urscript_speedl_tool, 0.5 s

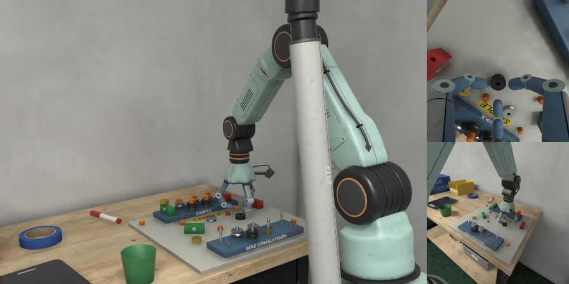R 71 470 1346, 0 100 -1, -61 -1 -79, 40, tips 0 -29 133, 25 14 132, -24 14 132. Base. Camera 509, 0 19 98, 100 2 0

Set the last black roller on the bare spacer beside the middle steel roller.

speedl(in_tool([0.000, 0.000, 0.013, 0.00, 0.00, 0.00]), a=5)
rq_move(182)
set_thumb([0.000, 0.000, 0.000])
set_index([0.000, 0.000, 0.000])
set_middle([0.000, 0.000, 0.000])
set_base([0.000, 0.000, 0.000])
